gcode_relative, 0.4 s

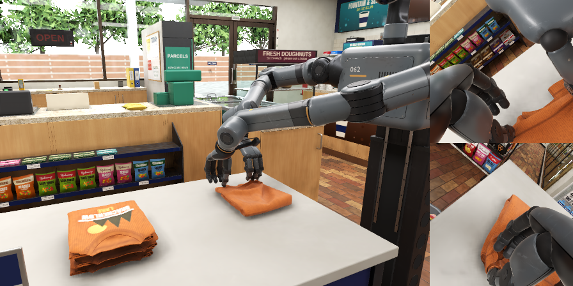R 391 -258 843, 0 1 -100, 7 100 1, 25, tips 17 26 123, 25 68 124, 6 68 124, -14 68 121. L 519 -264 842, -1 -1 -100, 9 100 -1, 25, tips 16 -26 123, 25 -67 125, 6 -68 125, -14 -68 121. Base. Camera 1032 564 1221, -49 -84 -24, -86 51 0

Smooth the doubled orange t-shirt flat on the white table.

T1 G91 G1 X-0.6 Y-3.1 Z30.2 A0.0 B0.0 C0.0 S34.4
T1 M100 (thumb) 0.0 -2.8 0.0
T1 M100 (index) 0.1 3.4 0.0
T1 M100 (middle) 0.0 2.1 0.0
T1 M100 (ring) -0.2 2.1 0.0
T2 G91 G1 X0.1 Y-3.3 Z29.7 A-1.8 B0.3 C0.1 S34.0
T2 M100 (thumb) 0.0 2.8 0.0
T2 M100 (index) 0.2 -2.4 0.0
T2 M100 (middle) 0.0 -2.1 0.0
T2 M100 (ring) -0.2 -2.1 0.0
